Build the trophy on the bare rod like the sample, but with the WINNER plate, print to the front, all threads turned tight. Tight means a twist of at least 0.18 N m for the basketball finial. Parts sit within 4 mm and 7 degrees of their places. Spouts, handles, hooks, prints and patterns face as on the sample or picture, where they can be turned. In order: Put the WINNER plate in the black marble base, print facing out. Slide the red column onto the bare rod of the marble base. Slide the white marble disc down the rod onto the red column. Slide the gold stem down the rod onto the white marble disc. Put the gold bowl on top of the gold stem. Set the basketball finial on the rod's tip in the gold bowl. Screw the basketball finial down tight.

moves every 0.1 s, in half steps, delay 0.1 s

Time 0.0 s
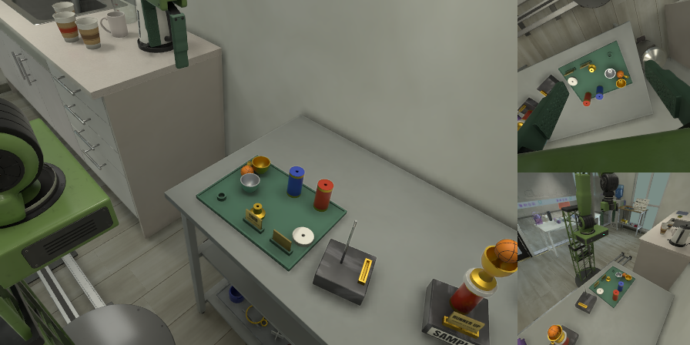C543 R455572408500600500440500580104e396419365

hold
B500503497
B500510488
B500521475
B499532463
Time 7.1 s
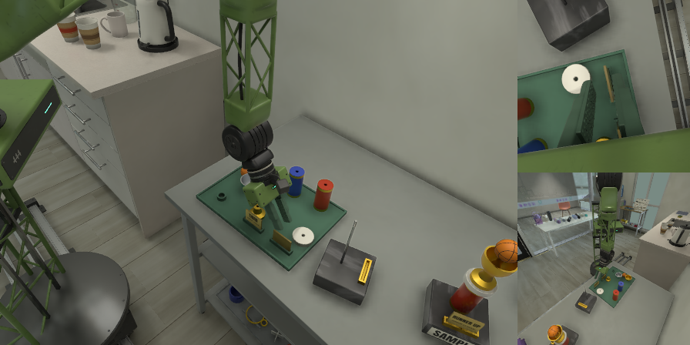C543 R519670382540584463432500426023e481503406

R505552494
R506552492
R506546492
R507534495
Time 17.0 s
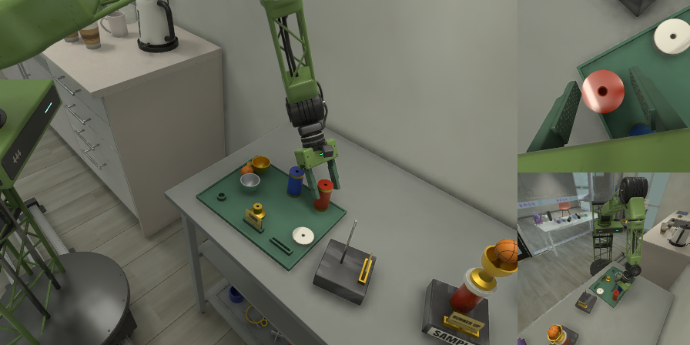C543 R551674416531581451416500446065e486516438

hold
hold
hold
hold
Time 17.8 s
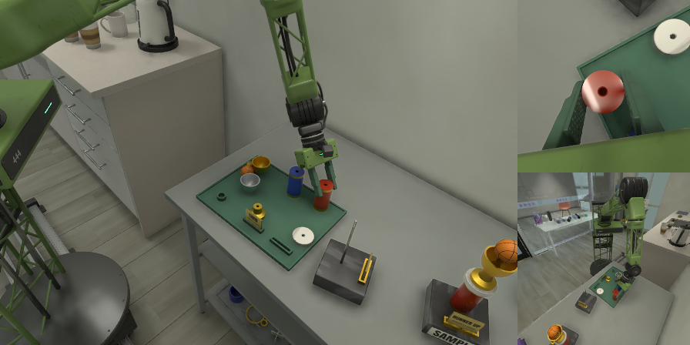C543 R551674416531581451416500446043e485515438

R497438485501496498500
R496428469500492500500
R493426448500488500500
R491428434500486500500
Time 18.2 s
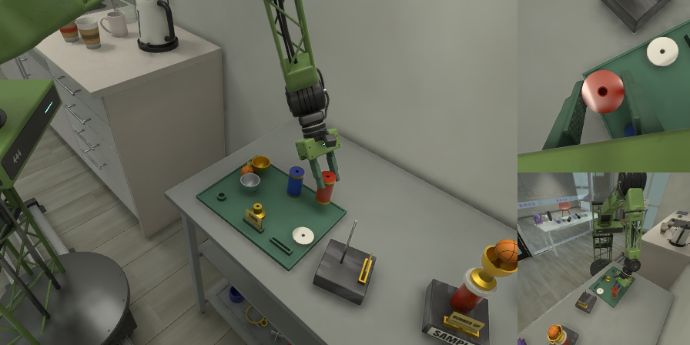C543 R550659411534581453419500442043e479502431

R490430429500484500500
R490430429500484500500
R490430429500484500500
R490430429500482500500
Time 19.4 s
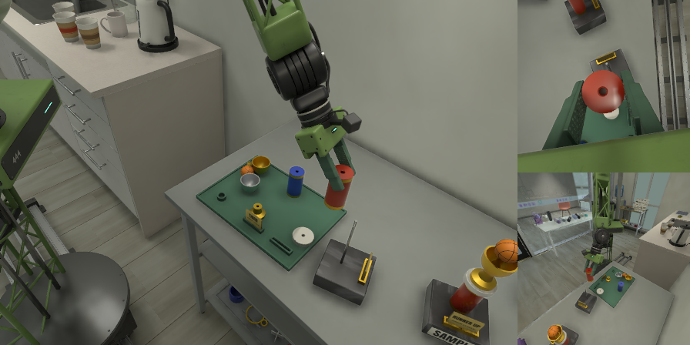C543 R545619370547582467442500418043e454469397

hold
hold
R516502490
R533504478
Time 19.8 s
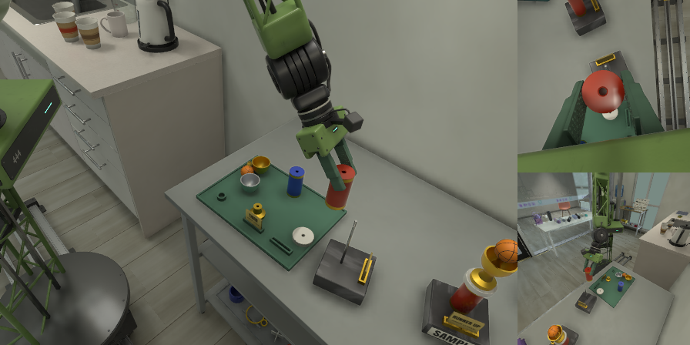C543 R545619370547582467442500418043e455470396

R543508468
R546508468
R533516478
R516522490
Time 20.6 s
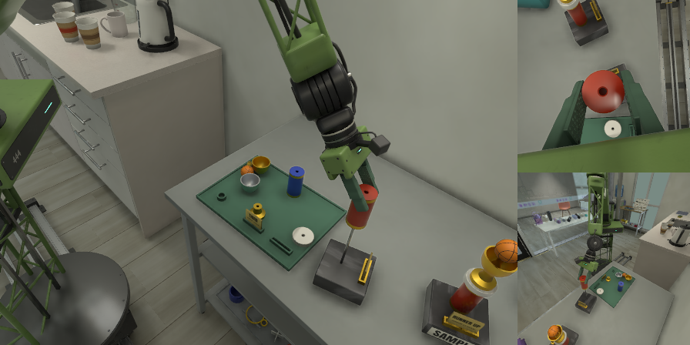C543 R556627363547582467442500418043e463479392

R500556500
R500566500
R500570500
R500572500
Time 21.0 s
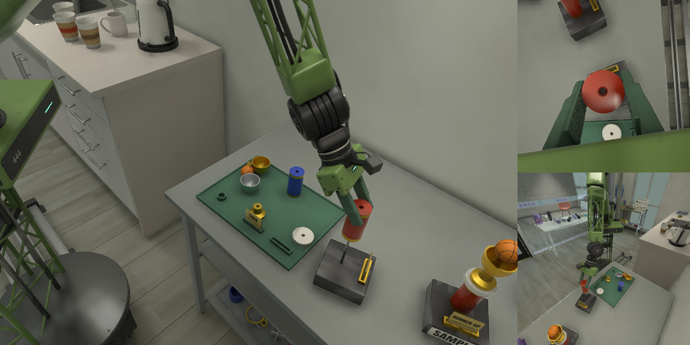C543 R556640363547582467442500418043e471489391

R500572500
R500568500
R499564502
R499558502
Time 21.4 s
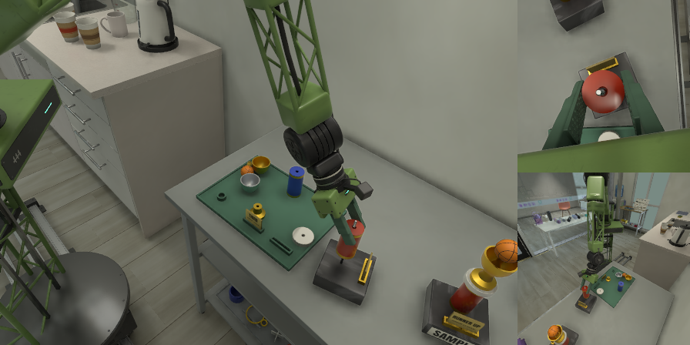C543 R556656363547582467442500418043e479501390

R500542500
R500528500
R500512500
hold
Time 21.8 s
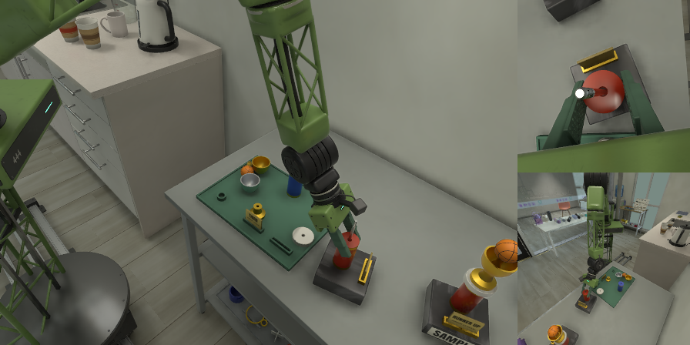C543 R556664363547581467442500418043e482506389

hold
R500502500500500500518
hold
hold
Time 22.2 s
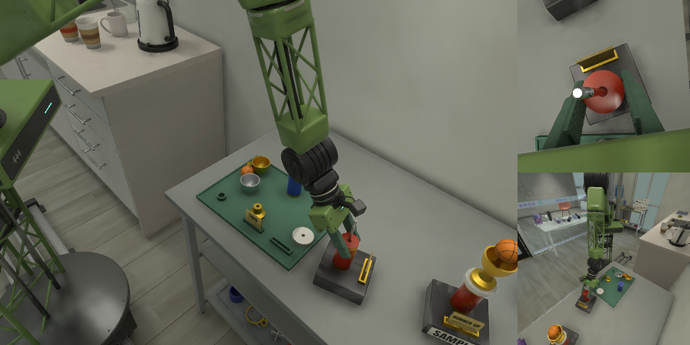C543 R556664363547581467442500418053e482506389

hold
hold
hold
R489488507
R478474515
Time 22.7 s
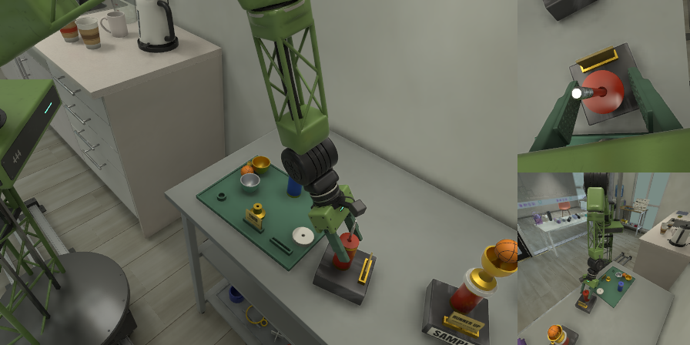C543 R556664363547581467442500418061e481505390

R467458525
R458454533500498500503
R451472546502496501500
R448498556500496503503
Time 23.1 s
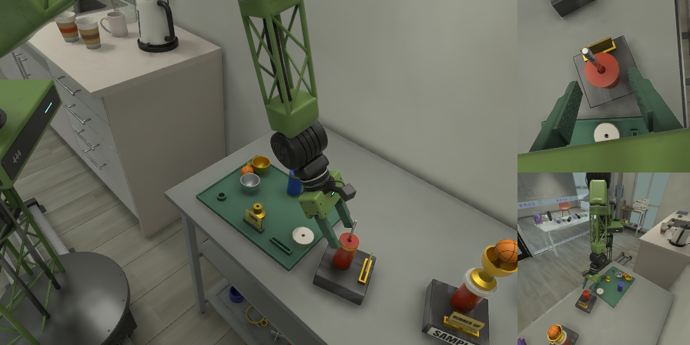C543 R548655369548581467443500418064e476495395

R453530562500494503500
R459550562502492501503
R462556554502492501500
R468550551500492503500
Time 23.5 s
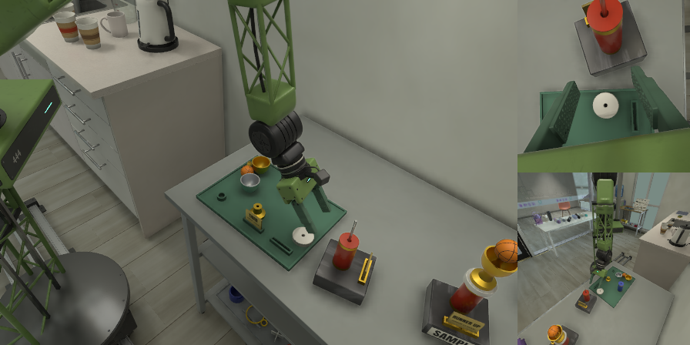C543 R537663382549582470447500415069e479500403

R476536540500494500500
R482526526500496500500
R491514511
R498504503
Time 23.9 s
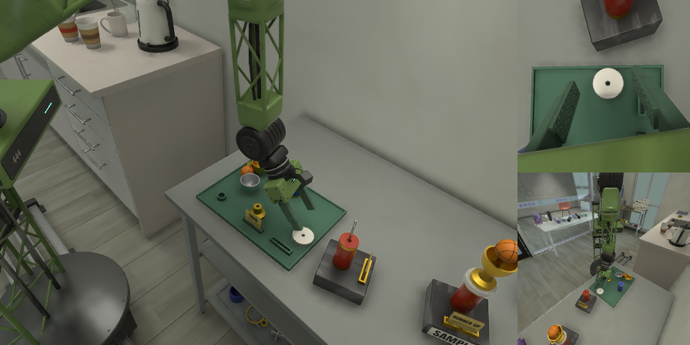C543 R532670390549582472451500413069e482504408

hold
hold
R503514500
R505528497
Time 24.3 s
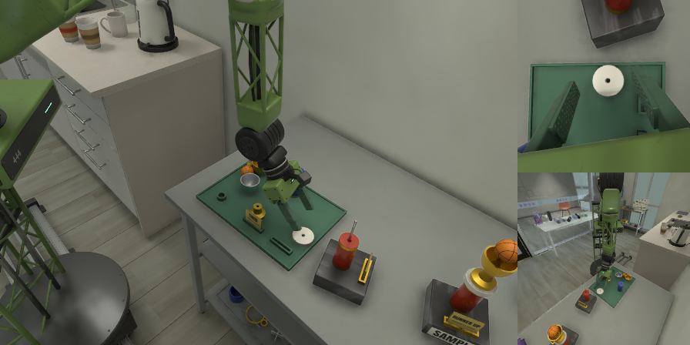C543 R532671390549582472451500413069e483505408

R509544495
R511552493
R512552494
R509544495
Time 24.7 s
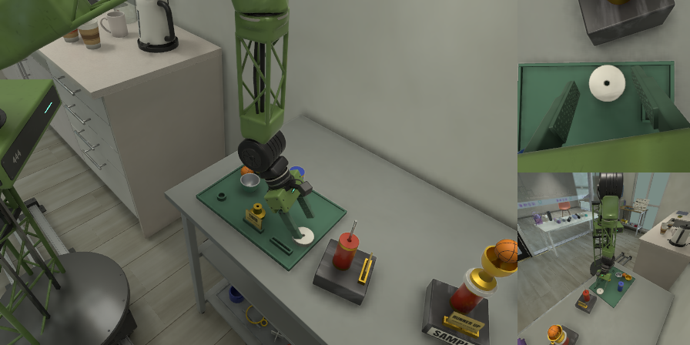C543 R534681389549583472451500413069e488515407

R507532495
R504526495
hold
R500504500
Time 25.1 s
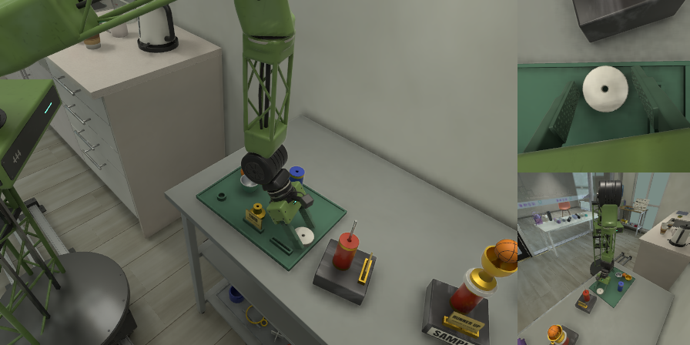C543 R536688388549583472451500413069e490521406

R500500500500500500478
hold
hold
hold
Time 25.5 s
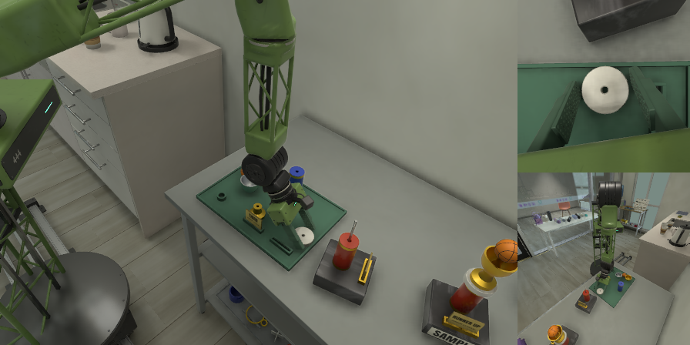C543 R536688388549583472451500413056e490521406

hold
hold
hold
hold
R500478500
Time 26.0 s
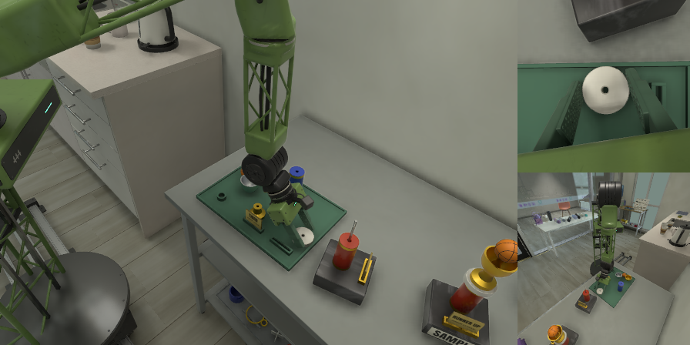C543 R536688388549583472451500413055e491521406

R500454500
R502430497
R506414492500502500500
R511402486500504500500
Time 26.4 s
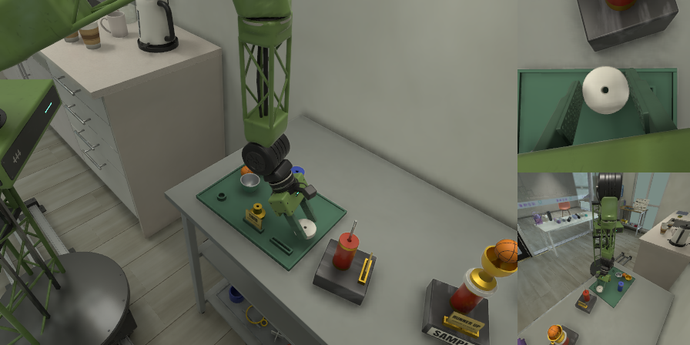C543 R536674387549583472450500413055e484508405

R516398480500504500500
R522400472500506500500
R527404465500506500500
R534414453500506500500
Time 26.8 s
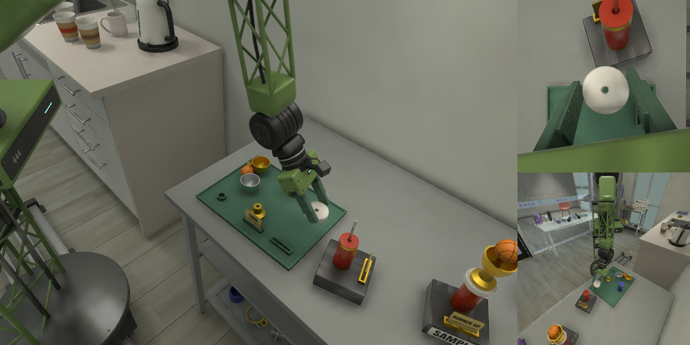C543 R541652381548583470447500415055e473490402

R543424442500506500500
R550440437500504500500
R550452437498504499500
R541470448498504499500
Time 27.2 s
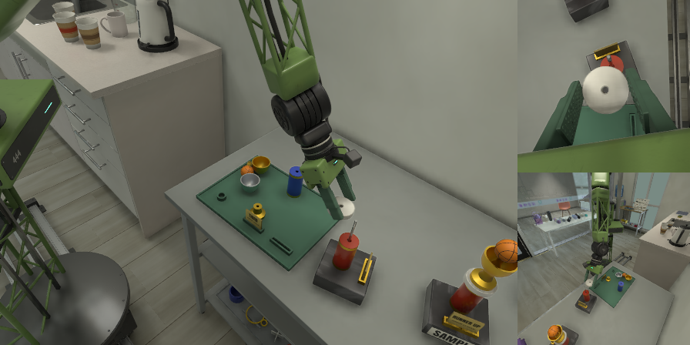C543 R551638368547583468444500417055e467484394

R529482464
R515492481
hold
hold
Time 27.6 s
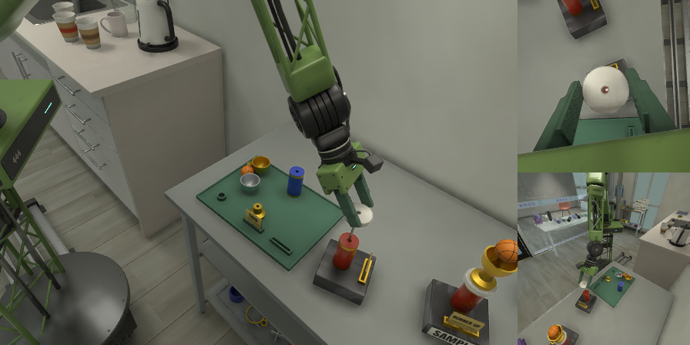C543 R555635363547582468443500418055e467484391

hold
R502510501
R502522501
R502526501
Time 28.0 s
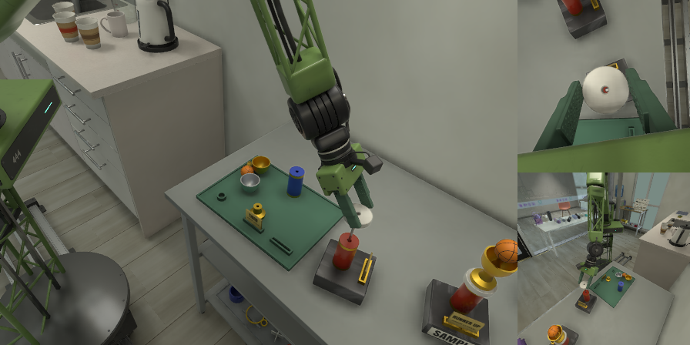C543 R556638363546582467443500418055e468486391

R500524500
R500534500
R500548500
R500556500
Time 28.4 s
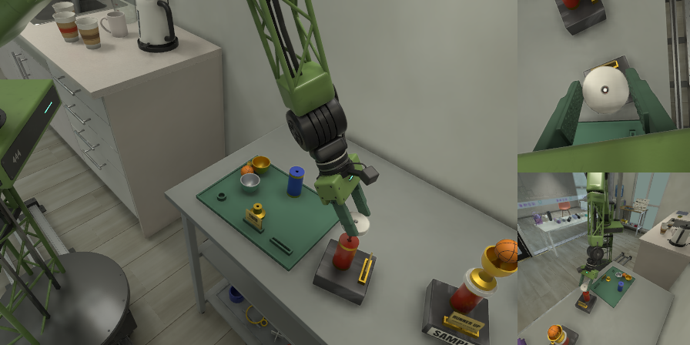C543 R556646363546582467443500418055e473492391

R500554500
R500544500
R500528500
R497512500
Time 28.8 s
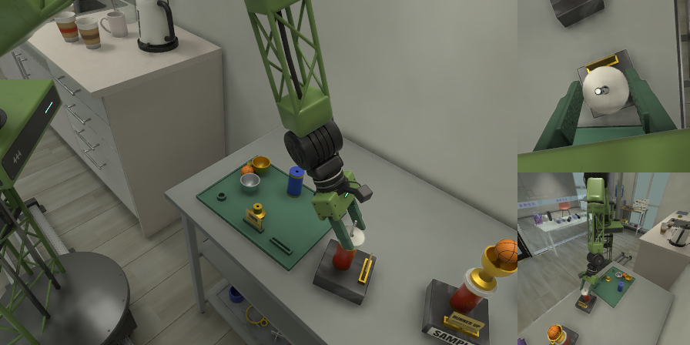C543 R556656363547582467443500418055e477499390

hold
hold
hold
R500502500500502500518
hold
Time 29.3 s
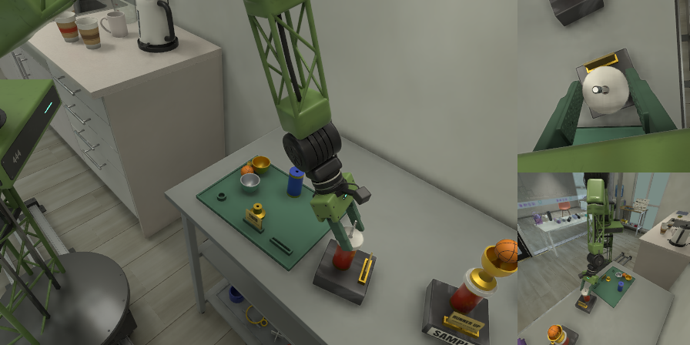C543 R555656363547582467443500418056e478499390

hold
hold
hold
hold
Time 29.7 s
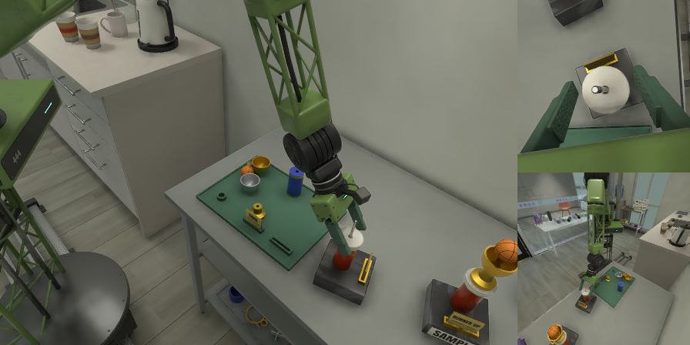C543 R555656363546582467442500418074e478499390

R488484509
R475468519
R458452531
R445452541502500501493
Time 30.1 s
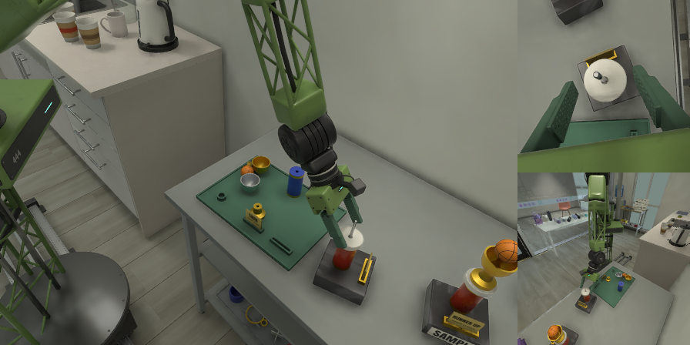C543 R550650367547582467442500418074e473492393

R432474554502504501500
R428504563502508501486
R428530568500510503500
R427540567500512503493
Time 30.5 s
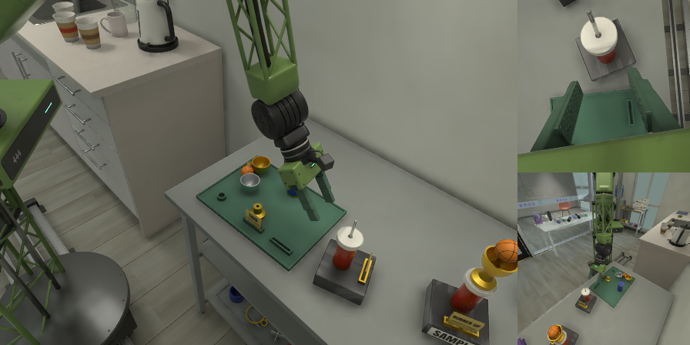C543 R534649380544583466438500421059e470487403

R427544567502512504500
R428546568503510502493
R427546567502510501500
R428544565500510503493
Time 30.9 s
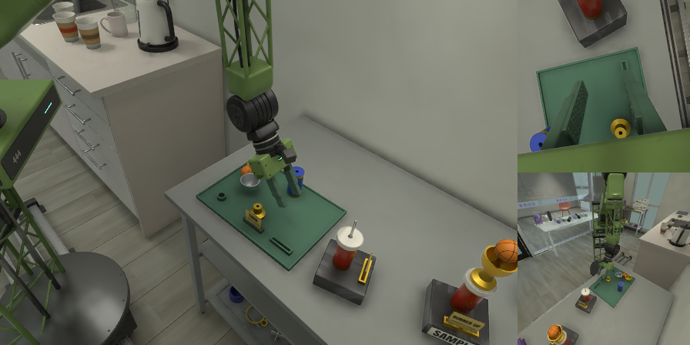C543 R518659395540584463432501427046e473492417

R432542564502510504500
R437538557503510502500
R451530546502508501500
R467522532502506501500
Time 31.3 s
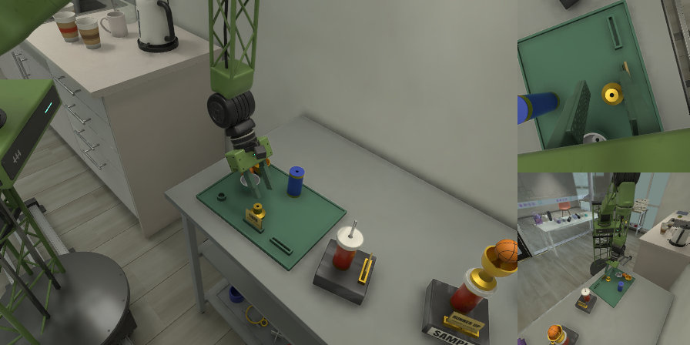C543 R504667408537585462427500432039e476498431

R482512516
R496504505499500502497
R500500500
hold
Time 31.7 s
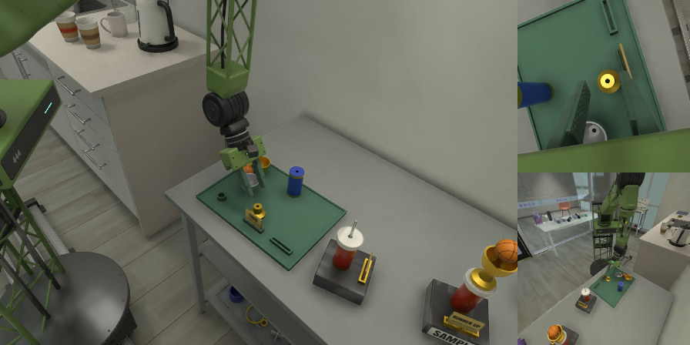C543 R502668410536585461426500432036e477499434

hold
hold
R502512497
R505528494
R506544492
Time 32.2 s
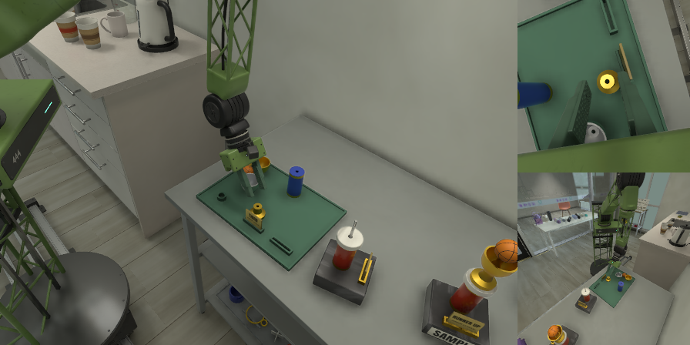C543 R503671409536585461426500432036e478502433

R506554492
R508552493
R508544493
R505534494
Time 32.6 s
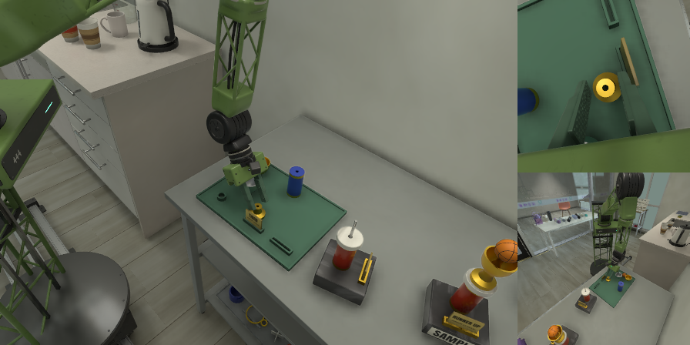C543 R504682407535585461426500432036e485513433

R504526495
R501512498
hold
R500500500
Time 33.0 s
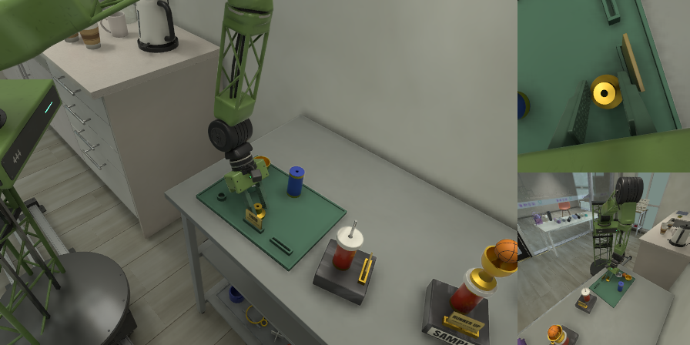C543 R505686407536585461426500432036e487516432

R500502500500500500477
hold
R500500500
hold
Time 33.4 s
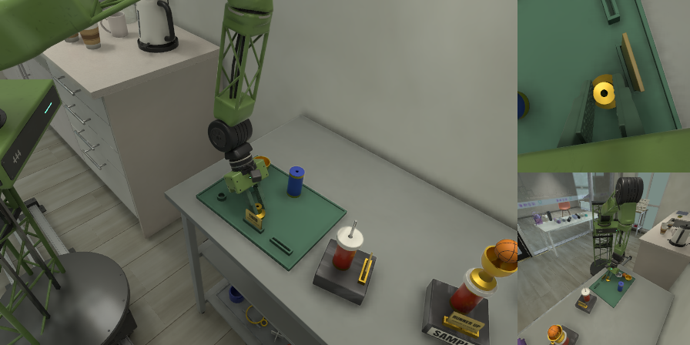C543 R505686407536585461426500432023e487517432

hold
hold
hold
hold
R500478500
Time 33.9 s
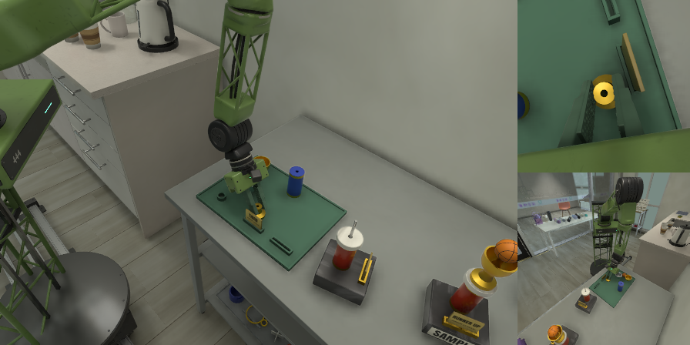C543 R505686407536585461426500432022e487517432

R502456497
R514438486
R531432474502498501500
R549432457502496501500
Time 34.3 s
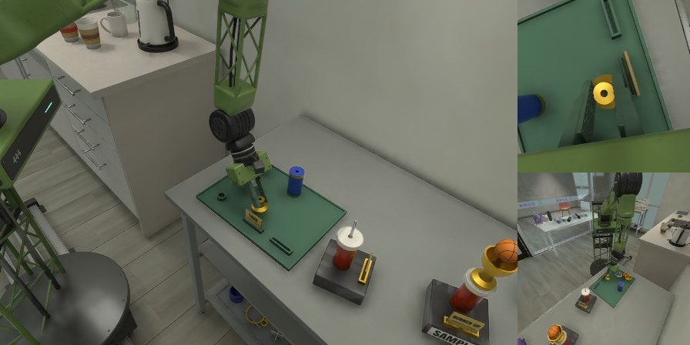C543 R508674404535585462427500432022e481504427

R559436447501496498500
R566442442498496499500
R566440442498496499500
R563440443500496500500
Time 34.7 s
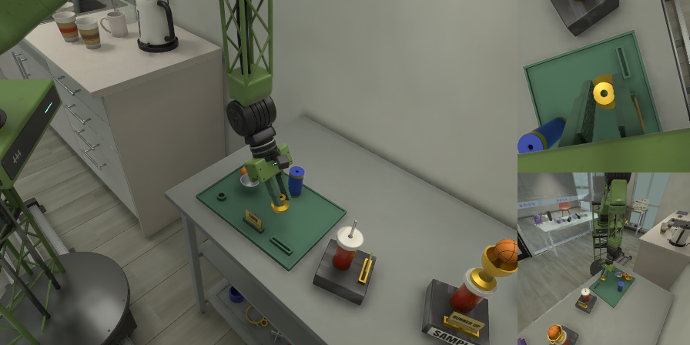C543 R522660392537585463429500430022e475493414

R563440443500496500500
R566442442500496500500
R566442442498496499500
R567444441500494497500
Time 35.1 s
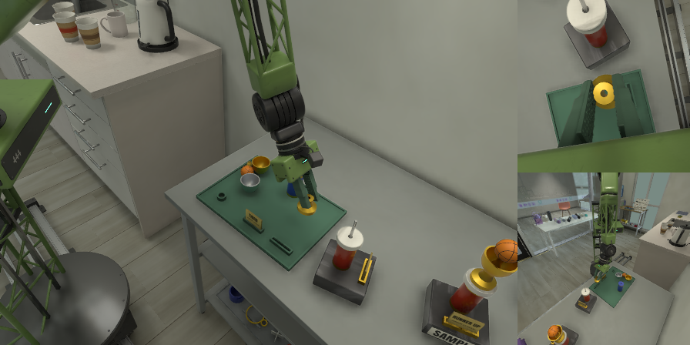C543 R537647379538585464431499428022e469486403

R567448441
R564452441500496500500
R559458447500496500500
R548468459500496500500
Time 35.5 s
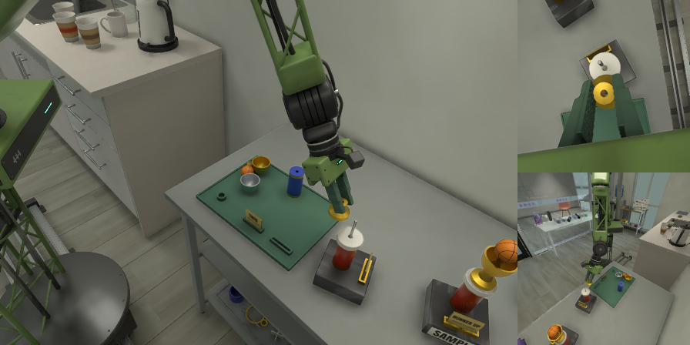C543 R551636366539585465434500425022e467483394

R534478470
R517490485
R505496497
hold
